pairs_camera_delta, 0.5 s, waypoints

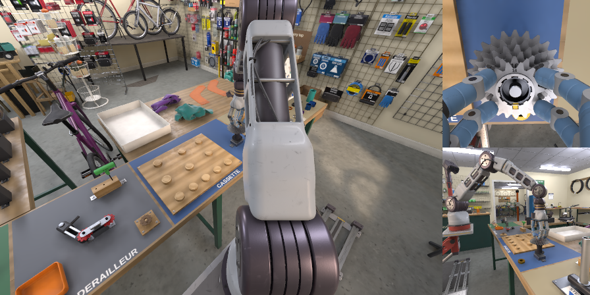R 90 -136 898, 1 75 66, 72 -46 52, 36, tips 19 -26 148, 18 26 148, -18 26 148, -18 -28 148. Base. Camera 631, 0 -75 -67

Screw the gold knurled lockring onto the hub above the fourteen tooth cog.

position x=+0 y=+1 z=+0 rotation rx=-0.1 ry=+0.0 rz=+0.0 grip=+90 thumb thumb_x=+0 thumb_y=-47 thumb_z=-1 index index_x=+0 index_y=+48 index_z=-2 middle middle_x=+0 middle_y=+48 middle_z=-2 ring ring_x=+0 ring_y=-46 ring_z=-2 | base forward=+0 left=+0 turn_left=+0.0
